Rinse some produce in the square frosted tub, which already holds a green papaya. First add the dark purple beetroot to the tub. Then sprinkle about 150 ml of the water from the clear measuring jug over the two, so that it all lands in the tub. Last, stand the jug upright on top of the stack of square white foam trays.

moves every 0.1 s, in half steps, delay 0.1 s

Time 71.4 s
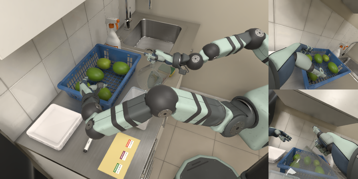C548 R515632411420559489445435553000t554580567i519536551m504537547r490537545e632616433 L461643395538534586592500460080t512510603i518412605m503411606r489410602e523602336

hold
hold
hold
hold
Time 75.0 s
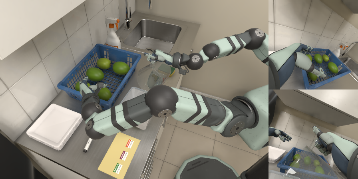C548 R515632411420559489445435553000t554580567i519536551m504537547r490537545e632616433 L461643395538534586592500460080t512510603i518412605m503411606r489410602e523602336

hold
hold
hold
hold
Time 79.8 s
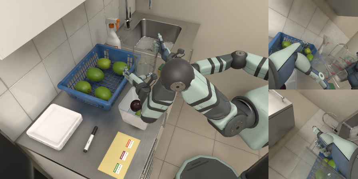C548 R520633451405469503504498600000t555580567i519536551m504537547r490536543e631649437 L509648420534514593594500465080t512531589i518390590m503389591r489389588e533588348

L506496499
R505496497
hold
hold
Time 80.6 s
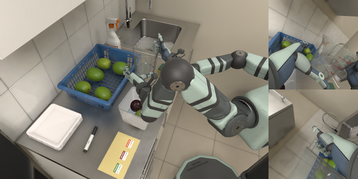C548 R520633451405469503504498600000t555580567i519536551m504537547r490536543e631649437 L510648421535514593594500465080t512531589i518390590m503389591r489389588e533589349

L519506541
L517504534
L516500528
L510496516
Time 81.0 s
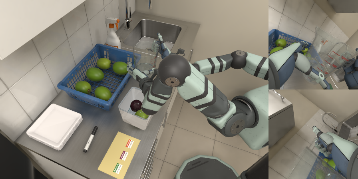C548 R520633451405469503504498600000t555580567i519536551m504537547r490536543e631649437 L513650430535514593594500465080t512531589i518390590m503389591r489389588e532590354

R504496498 L506496505
hold
Lt500499502i500502502m500502502r500502502
Lt500495505i500506505m500505505r500506505
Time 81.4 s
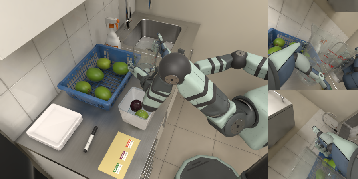C548 R520633451405469503504498600000t555580567i519536551m504537547r490536543e631649437 L514650433535514593594500465080t512531589i518390590m503389591r489389588e532590355

Lt500492507i500509507m500508507r500509507
Lt500490508i500510508m500510508r500510507
Lt501496504i500511507m500511507r500511507
Lt501506495i500501500m500511507r500511507
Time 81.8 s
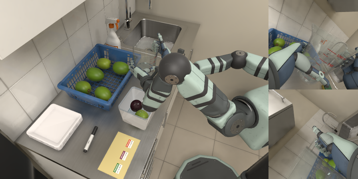C548 R520633451405469503504498600000t555580567i519536551m504537547r490536543e631649437 L514650433535514593594500465080t512525595i517398597m503397598r489398595e532590355

Rr500501498 Lt500506494i500500499m500506503
Lt500498500i500506503m500500499r500504502
Lt500493504i500508504m501500498
Lt500492505r501503501
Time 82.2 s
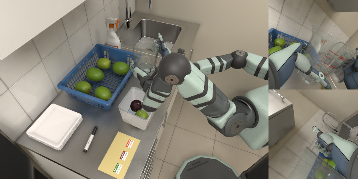C548 R520633451405469503504498600000t555580567i519536551m504537547r490536543e631649438 L514650432534514593594500465080t513529592i517402598m503404602r489406601e532590355

Li500506503m500501500
Rr500501498 Lt500493504i500508504m500503502
Rm500502497 Lt500492504i500509504m500504502
Lt500491504i500511504m500505502r500503501
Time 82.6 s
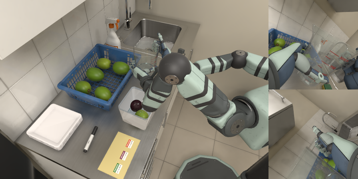C548 R521633451405469503504498600000t555580567i519536551m504537547r490536543e631649438 L513650432534514593594500466080t513520597i517405601m503405602r489408601e532590355

Lt500490504i500513505m500506502
Ri500501498m500501498 Lt500490503r500503501
Ri500501508m500499509r500498508
Ri500511527m500507530r501504529 Lr500503501
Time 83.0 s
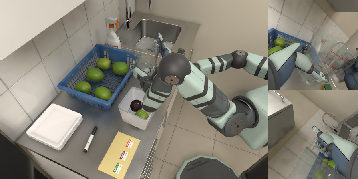C548 R521633452405470503504498600000t555580567i519536551m504537547r490536543e631649438 L513650432534514593594500465080t513519599i517405601m503407603r489408601e532590355

Ri501525533m500528541r499527544
Ri501530526m500532534r498531535
hold
Ri500511503m500512505r500511503
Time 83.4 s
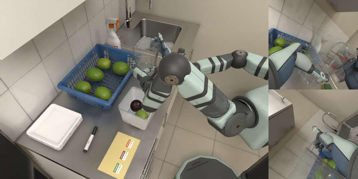C548 R521633452405469503503498600000t554580567i519556585m504557588r489554585e631649438 L513650432534514593594500465080t514518599i517405601m503407603r489409602e532590355

Rm500507502r500504501
Rm500504501 Lt498491503r501503501
hold
Rt499500501
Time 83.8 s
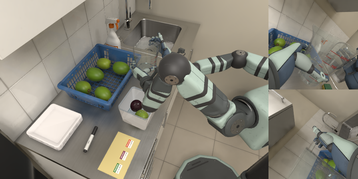C548 R521633452405469503503498600000t554580567i519567588m504570593r489565589e631649438 L513650432534514593594499465080t514518599i517405601m503407603r489409602e532590355

hold
hold
R515500507
R531500519 Lt498491502i501514505r501504501
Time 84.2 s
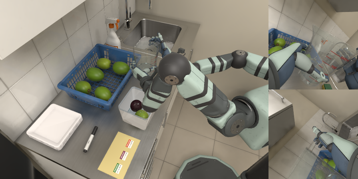C548 R521633452405469503503498600000t554580568i519567588m504570593r489565589e631649438 L513651432534514593594499466080t513519599i517405601m503407603r489409602e532590355

R542498531
R546496532502500501500t500500499e539508528 L502496497
R560494530t501500499e550502537 L481498485502494501500
R573492527e560496543 L458498472502486501500
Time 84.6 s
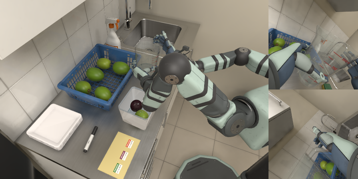C548 R528632457405469503503498600000t553581567i519567588m504570593r489565589e638649444 L514650433535514593594500465080t511519599i518406602m503408604r490409602e532590355

R590486531 L434498458502478501500t501491503i499513504r500504501
R605482532 L420500449503472500500
R611482534 L413500446503470500500
R606484530 L413500446502470501500t502491503i499512504
